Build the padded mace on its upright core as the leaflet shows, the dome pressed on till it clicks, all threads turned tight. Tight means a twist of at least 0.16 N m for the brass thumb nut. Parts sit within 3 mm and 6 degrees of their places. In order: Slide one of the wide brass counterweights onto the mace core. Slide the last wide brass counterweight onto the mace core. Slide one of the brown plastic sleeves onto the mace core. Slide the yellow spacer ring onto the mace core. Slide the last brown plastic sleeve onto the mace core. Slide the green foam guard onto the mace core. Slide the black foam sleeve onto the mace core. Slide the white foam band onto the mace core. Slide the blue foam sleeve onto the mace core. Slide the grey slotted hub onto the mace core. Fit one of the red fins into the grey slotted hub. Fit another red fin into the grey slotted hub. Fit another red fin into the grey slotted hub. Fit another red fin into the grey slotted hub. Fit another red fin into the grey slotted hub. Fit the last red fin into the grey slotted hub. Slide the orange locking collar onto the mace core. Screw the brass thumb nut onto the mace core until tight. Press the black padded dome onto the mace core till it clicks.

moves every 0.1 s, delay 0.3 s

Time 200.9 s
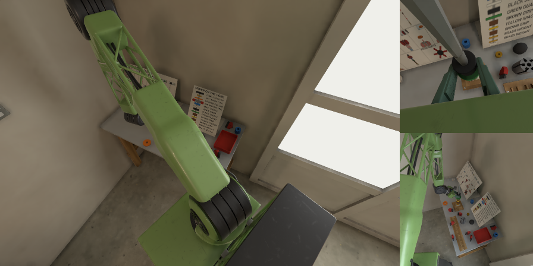C553 R443719450536567565587500452040e419561411

hold
hold
hold
hold
hold
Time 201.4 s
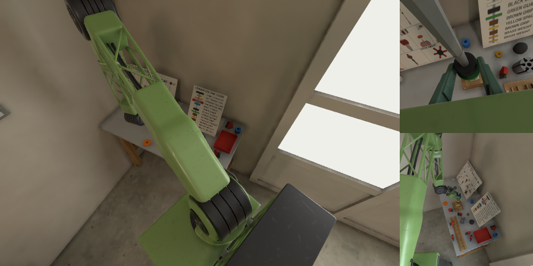C553 R443719450536567565587500452052e419561411

R493492493
R485485488500499500500
R476486490501497500500
R470493499500496500500
R462501511500494500500
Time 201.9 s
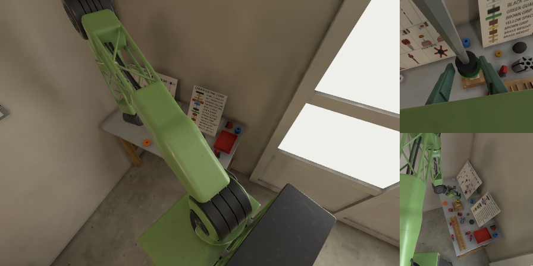C553 R441717448536567565588500452054e418559409

R456507520500491500500
R455514527500489500500
R456517531500487500500
R458519533500486500500
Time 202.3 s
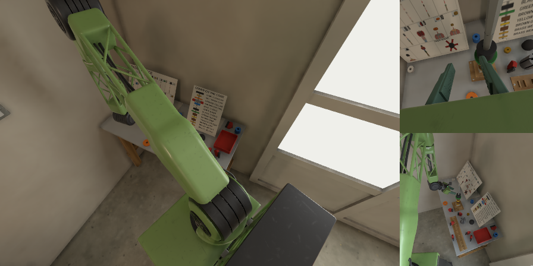C553 R426715450531567568591500459054e412556403

R458520535500485501503
R460521535500484501500
R461520536500484500500
R461521536500484500500
